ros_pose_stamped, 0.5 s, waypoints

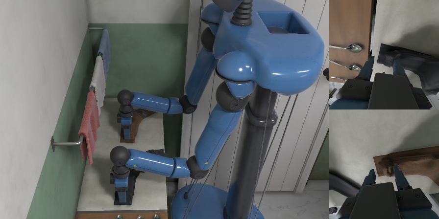R 479 -143 824, 0 -1 -100, -1 -100 1, 53. L 479 247 834, 0 0 -100, 0 -100 0, 55. Base. Camera 364 1187 2014, -4 -79 -62, -100 4 2
right_pose: {position: {x: 0.4795, y: -0.1434, z: 0.8242}, orientation: {x: 1.000, y: -0.003, z: 0.000, w: 0.004}}
right_gripper: {position: 0.0530}
left_pose: {position: {x: 0.4795, y: 0.2473, z: 0.8344}, orientation: {x: 1.000, y: -0.002, z: -0.001, w: 0.000}}
left_gripper: {position: 0.0551}
base: {forward: 0.0000, left: 0.0000, turn_left: 0.000}

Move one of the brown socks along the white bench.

right_pose: {position: {x: 0.4779, y: -0.1449, z: 0.7967}, orientation: {x: 1.000, y: -0.003, z: 0.002, w: 0.019}}
right_gripper: {position: 0.0620}
left_pose: {position: {x: 0.4797, y: 0.2475, z: 0.8347}, orientation: {x: 1.000, y: -0.002, z: 0.000, w: 0.000}}
base: {forward: 0.0001, left: -0.0001, turn_left: 0.000}
